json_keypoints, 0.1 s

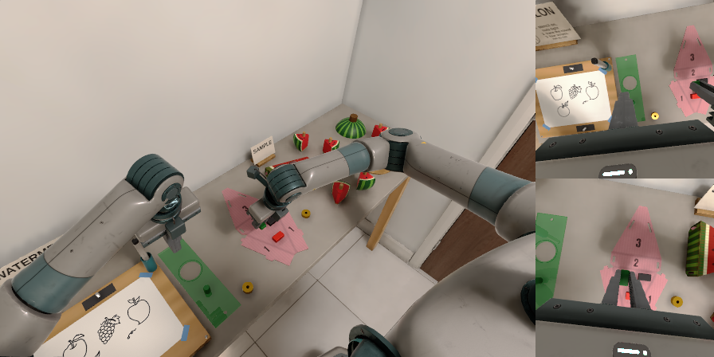R 568 91 65, 34 11 -93, 30 -95 0, 19. L 509 333 185, 17 6 -98, 30 -95 0, 0. Base. Camera 79 299 798, 63 -30 -72, -42 -91 1
{"right": {"points": [526.6, 78.1, 177.2, 562.0, 109.8, 65.3, 573.8, 72.6, 65.3]}, "left": {"points": [488.6, 326.5, 302.8, 511.6, 323.6, 184.6, 505.5, 342.7, 184.6]}, "base": [0.0, 0.0, 0.000]}

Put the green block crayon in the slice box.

{"right": {"points": [525.9, 77.4, 147.1, 562.3, 106.2, 35.2, 572.2, 75.1, 35.2]}, "left": {"points": [488.7, 326.6, 302.7, 511.7, 323.5, 184.5, 505.6, 342.6, 184.5]}}
